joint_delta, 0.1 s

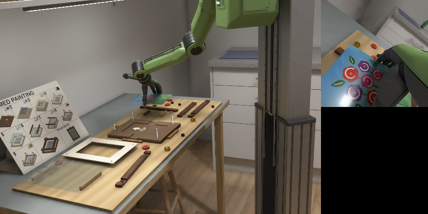R joints 3 38 63 -89 117, 296 -587 104, -6 -10 -99, -60 -79 11, 96, tips 15 -23 117, 21 114 120, 4 114 121, -13 114 118. Torso joints 917. Base. Camera 623 1260 648, -19 -93 -30, -97 22 -7

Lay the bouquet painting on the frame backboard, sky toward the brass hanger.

R500490524462524500t498520506i500487505m500494501r501495502 B500500500
